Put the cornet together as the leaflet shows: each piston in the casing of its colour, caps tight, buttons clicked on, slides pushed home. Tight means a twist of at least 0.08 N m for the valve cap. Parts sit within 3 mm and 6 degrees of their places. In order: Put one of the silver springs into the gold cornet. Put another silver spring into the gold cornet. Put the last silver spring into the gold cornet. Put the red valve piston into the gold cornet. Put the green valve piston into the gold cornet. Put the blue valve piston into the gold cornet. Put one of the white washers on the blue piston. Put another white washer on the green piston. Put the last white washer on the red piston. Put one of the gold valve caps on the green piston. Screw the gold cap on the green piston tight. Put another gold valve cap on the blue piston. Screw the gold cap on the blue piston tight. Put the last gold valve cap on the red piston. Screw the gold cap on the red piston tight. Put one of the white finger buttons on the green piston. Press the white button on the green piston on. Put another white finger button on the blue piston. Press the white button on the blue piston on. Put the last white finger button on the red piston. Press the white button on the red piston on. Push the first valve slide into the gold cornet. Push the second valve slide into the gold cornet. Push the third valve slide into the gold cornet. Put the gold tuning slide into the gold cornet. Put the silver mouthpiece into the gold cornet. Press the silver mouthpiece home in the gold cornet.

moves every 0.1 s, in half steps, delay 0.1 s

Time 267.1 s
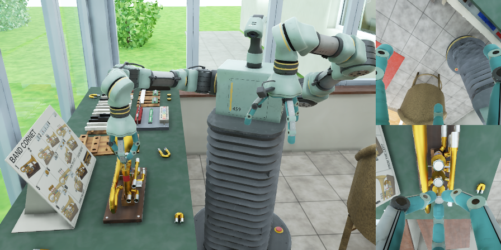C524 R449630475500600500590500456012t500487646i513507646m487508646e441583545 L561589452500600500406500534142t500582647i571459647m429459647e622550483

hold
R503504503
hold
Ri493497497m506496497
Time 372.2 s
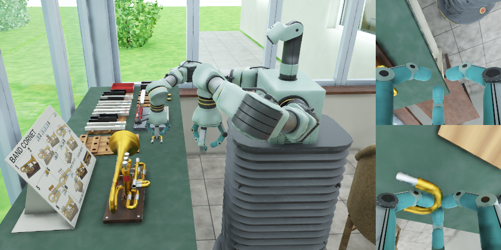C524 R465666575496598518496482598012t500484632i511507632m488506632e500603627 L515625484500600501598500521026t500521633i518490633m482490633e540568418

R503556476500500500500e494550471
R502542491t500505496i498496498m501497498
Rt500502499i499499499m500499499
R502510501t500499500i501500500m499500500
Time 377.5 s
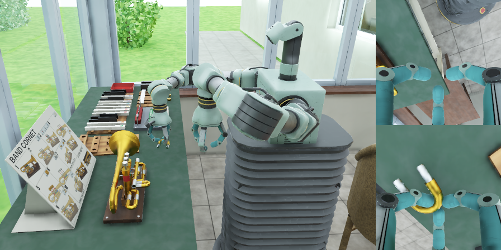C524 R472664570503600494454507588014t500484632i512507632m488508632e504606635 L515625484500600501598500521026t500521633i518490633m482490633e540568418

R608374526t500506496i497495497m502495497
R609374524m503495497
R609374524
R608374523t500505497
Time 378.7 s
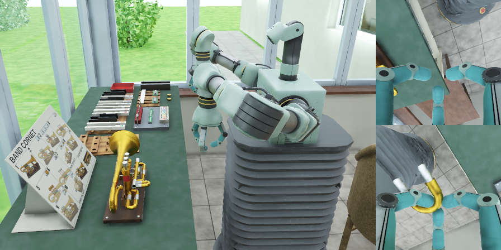C524 R516613580503600494454507589013t500484632i512507631m488507631e517578649 L515625484500600501598500521026t500521633i518490633m482490633e540568419

Rt500506496i498495498m502495498
hold
hold
R501498498
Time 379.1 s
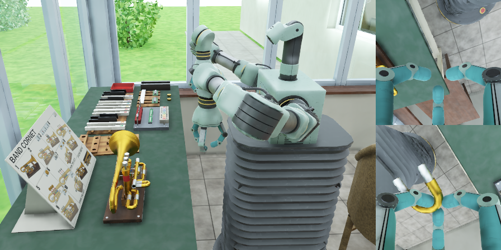C524 R516613580503600494454507589013t500484632i512507631m487507631e517577649 L515625484500600501598500521026t500521633i518490633m482490633e540568419

R501500496500498500500
R499502492500494503500
R498502485500490503500e495490490
R497504479500488506500e495486488
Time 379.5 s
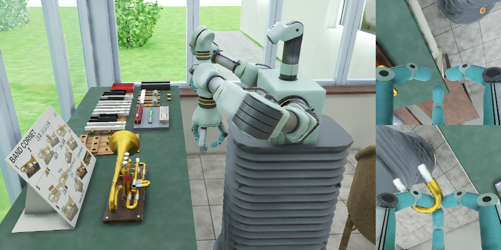C524 R516613579503600494454507588013t500484632i512507631m487507632e516577648 L515625484500600501598500520026t500521633i518490633m482490633e540568419

R495504472499484507500e495480482
R495506466499482507500t500505497i499496499m501496499e491480476
R495506458498478509500t500504497i500497499m500497499e490476469
R494506452498474511500t500505497e489472464
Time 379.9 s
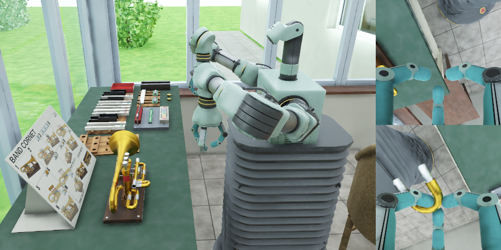C524 R515614575500600494446505584013t500484632i512507632m487507632e515574645 L515625484500600501598500521026t500521633i518490633m482490633e540568418

R494506444497472513500e490466460
R496506438498470514500m501497499e490462454
R496504432497468516500e493456451
R497500425495466517500e497450446
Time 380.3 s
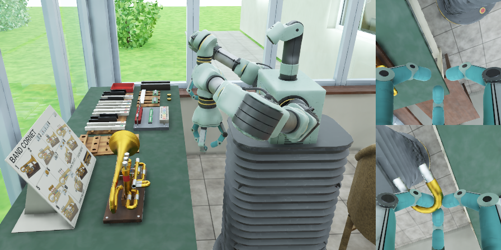C524 R513615567496600493435502576014t500484632i513507632m487507632e514569639 L515625484500600501598500521026t500521633i518490633m482490633e540568419

R498496421493464517500e502446446
R498490418491464519500e506442444
R496486414489464522500e514438445
R494480412486464522500e521434449
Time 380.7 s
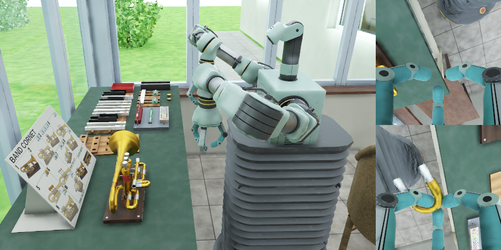C524 R512615553487598488420496560014t500484632i513507632m487507632e514560629 L515625484500600501598500521026t500521633i518490633m482490633e540568419

R493474414484464524500e528434453
R488468417483464522500t500506496i498496498m502496498e534434458
R482462420482466524500t500507496i497496498m503496498e539438465
R475458425479466524500t500506496i498496499m502496498e544440472
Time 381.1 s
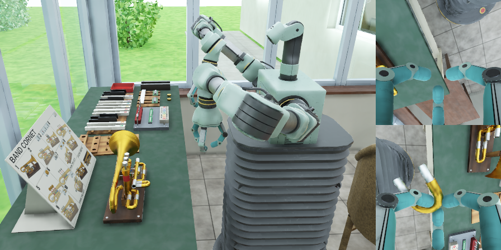C524 R510612538478595477410489542014t500484632i513507632m487507632e518548621 L515625484500600501598500521026t500521633i518490633m482490633e540568419

R470454431476468524500i498496498m503496497e545446479
R462450437476470524500m502496498e546450484
R455450445475474523500e546454487
R450450454475478523500t500505497i499497499m501497499e546458487
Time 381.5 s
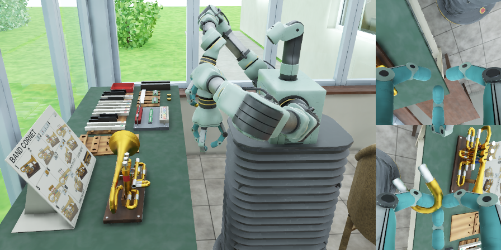C524 R505605525471588461406481527014t500484632i512507632m487507632e526538616 L515625484500600501598500521026t500521633i518490633m482490633e540568419

R444452461473480522500e545460489
R440454468473482522500e542464486
R435454474472484520500e536470484
R433454479472486520500e526478483
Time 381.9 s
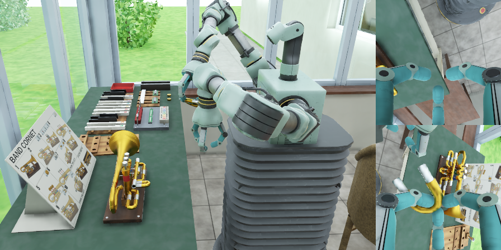C524 R495597517467577446406472518014t500484632i512507632m487507632e533531614 L515625484500600501598500521026t500521633i518490633m482490633e540568419

R432456483473488519500e515488483
R435458486473492519500e502496486
R436464488474496517500e492502488
R439468491475500516500e485506490
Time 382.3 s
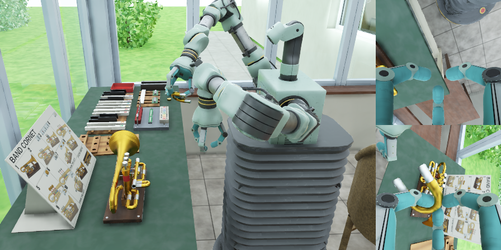C524 R484590513464564432408465516014t500484632i512507632m487507632e537528611 L515625484500600501598500521026t500521633i518490633m482490633e540568419

R439476494477504514500e481510488
R439482497480510514500
R439488500480514514500
R441492504482516514500t500506496i498496498m502496498
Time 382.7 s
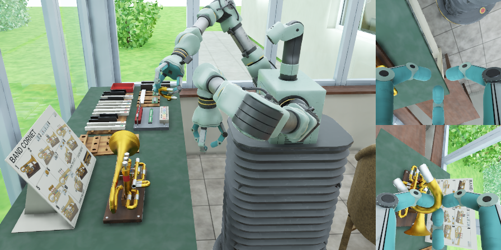C524 R473586511458551425411460522014t500484632i512507632m487507632e535529609 L515625484500600501598500521026t500521633i518490633m482490633e540568419

R444498506484520512500i497496497m503496497e471520490
R445504511484522512500t500507496m503495497e464526495
R444512512484526512500t500506496e456534501
R442518518485530514500t500505497i499496499m502496498e448546508
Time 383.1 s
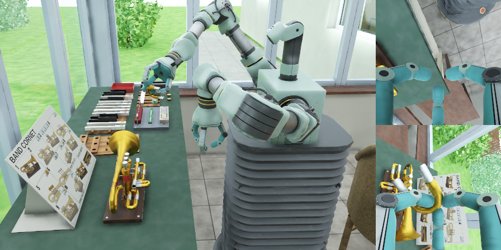C524 R463585511447540425417456535013t500484632i512507632m487507632e532531608 L515625484500600501598500521026t500521633i518490633m482490633e540568419

R445524520485532514500t500504497i499497499m501497498e440556514
R449528524488532514500t500505497i498496498m502496498e435568520
R453528526489532512500i499497498m501497498e432576523
R458528527491530513500i499497499m501497499e432584523
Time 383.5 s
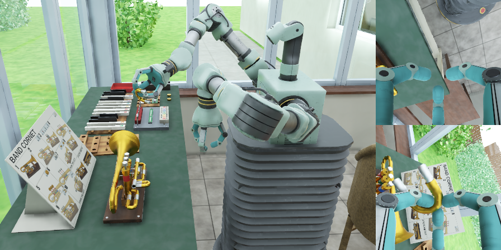C524 R453588514432530433428454552014t500484632i512507632m487507632e523539609 L515625484500600501598500521026t500521633i518490633m482490633e540568419

R463528526492530512500e435588520
R468528528492528512500e439590518
R472528526494528510500e444590512
R473530527494528510500e448588508
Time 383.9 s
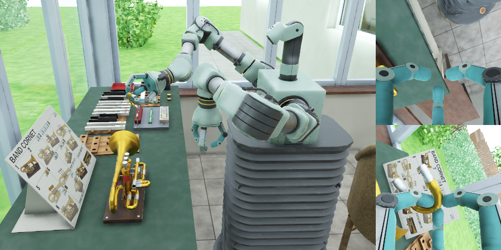C524 R446593518420522444441452565014t500484632i513507632m487507632e513552613 L515625484500600501598500521026t500521633i518490633m482490633e540568418

R478530528494526510500e455586503
R481528528495526512500e460582500
R485528526496524510500e464580498
R487526526496524510500e468576493
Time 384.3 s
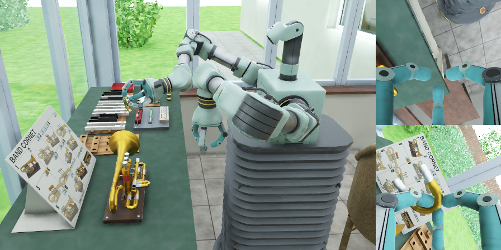C524 R441599523411516456454452575014t500484632i513507632m487507632e505566614 L515625484500600501598500521026t500521633i518490633m482490633e540568418

R490526526496522510500e474568493
R490526526498522509500t500506496i498497498m502496498e477568490
R492524525498520509500i498496498e481562491
R494522524499518507500t500507496i497496497m503495497e484556491
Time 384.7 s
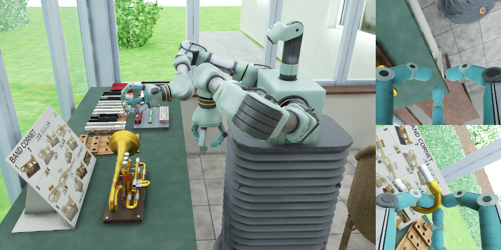C524 R438603527406510468467451581014t500484632i513507632m487507632e501577614 L515625484500600501598500521026t500521633i518490633m482490633e540568418

R497518521499516507500t500506496i498496498m502496498e487550491
R500516521498516506500t500505497i499497499m501497498
R500514518498514506500i498496498m502496498
R501512517499512504500i499497499m501497498
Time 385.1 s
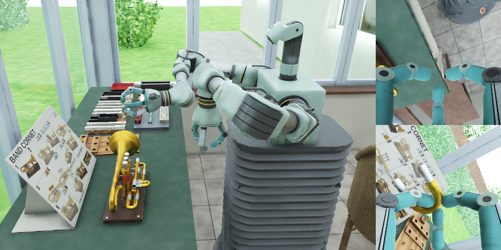C524 R437607531403506477477450584014t500484632i512507632m487507632e498586612 L515625484500600501598500521026t500521633i518490633m482490633e540568418

R501508514499510504500m501497499
R501506511500508503500e495524496
R502504510500506503500
R503502505500504503500
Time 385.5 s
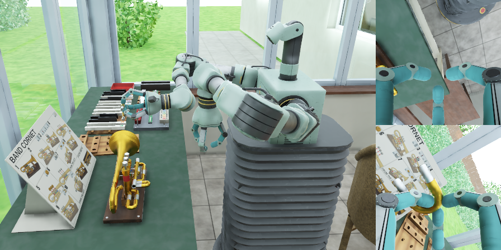C524 R437609534401504484484450585014t500484632i512507632m487507632e497590611 L515625484500600501598500521026t500521633i518490633m482490633e540568418

hold
hold
R503496503
hold
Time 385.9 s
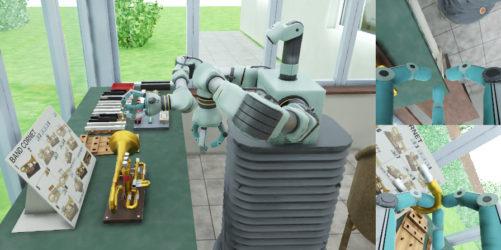C524 R437610534401503485486450585014t500484632i512507632m487507632e497592611 L515625484500600501598500521026t500521633i518490633m482490633e540568418

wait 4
R503496503
hold
hold
R508492499e501488496 L511482494
R515492492e501480487 L520464483
R530518478e498478466 L536436465
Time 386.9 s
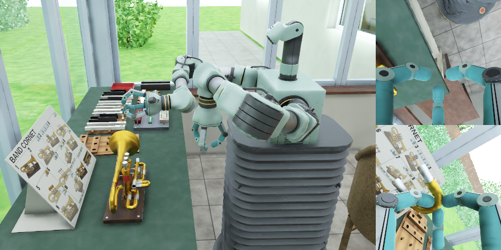C524 R437609534401503485486450585014t500484632i512507632m487507632e497591611 L515624483500600501598500520026t500521633i518490633m482490633e541568418

R542554468e492502448 L549414453
R551592460e488542438 L559400442
R557614457498500499500e486586440 L560398444
R557628457e490612435 L552412453498500499500
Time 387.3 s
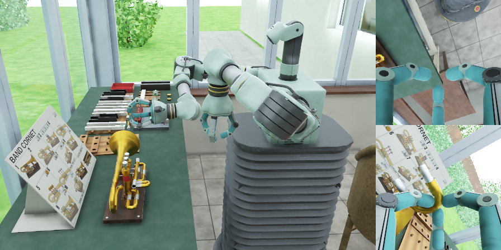C524 R443619529401503485486450585014t500484632i512507632m487507632e496591604 L523611475499600501598500521026t500521633i518490633m482490633e551565413

R554630460e498622439 L539432468
R546624463 L524460481
R536610468 L512480492
R517582472
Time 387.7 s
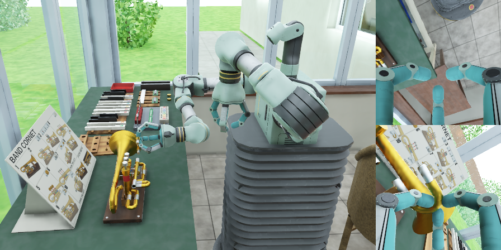C524 R452640522401504485485450586014t500484632i512507632m487507632e495610595 L529600469500600501598500520026t500521633i518490633m482490633e561562411

R499552477
R491524486
hold
hold
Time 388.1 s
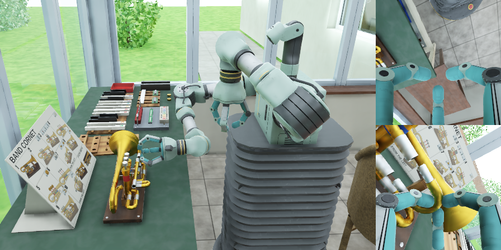C524 R452649518401503485486450586014t500484632i512507632m487507632e496618589 L529600469500600500598500521026t500521633i518490633m482490633e561562410

R502498501
hold
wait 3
L502496507
hold
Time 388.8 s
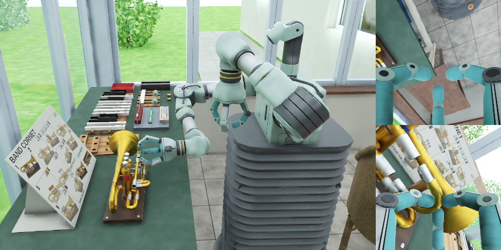C524 R451650518401504485485450586014t500484632i512507632m487507632e496618589 L529600469500600500598500521026t500521633i518490633m482490633e561562411

hold
hold
hold
R503496500502502501500
R503496497506504502500
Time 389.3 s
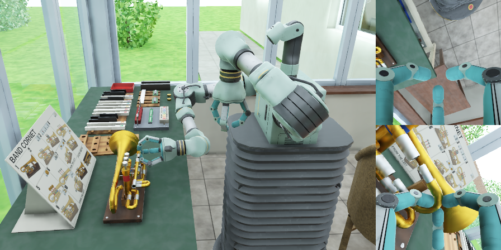C524 R451650518401504485485450586014t500484632i512507632m487507632e496618589 L529600470500600500598500521026t500521633i518490633m482490633e561562411

R504496493507506504500
R502498491507506504500
R502496491
R502496491
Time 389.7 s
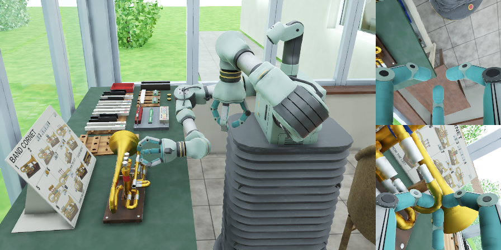C524 R452650516401502488489447584014t500484632i512507632m487507632e497620586 L529600470500600500598500521026t500521633i518490633m482490633e561562411

R504496490
R504498490t500504498
R504498493t500503498i500498499
Rm501498499
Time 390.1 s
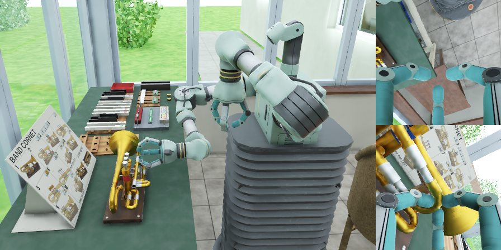C524 R452650514401502489490446584014t500485632i512507632m487507632e497620584 L529600470500600500598500521026t500521633i518490633m482490633e561562411

hold
Rt500504498i499497499m502497498
Rt500505497i498497498m503496497
Ri497496498m504495497
hold
Rm503495497
Rt500504498
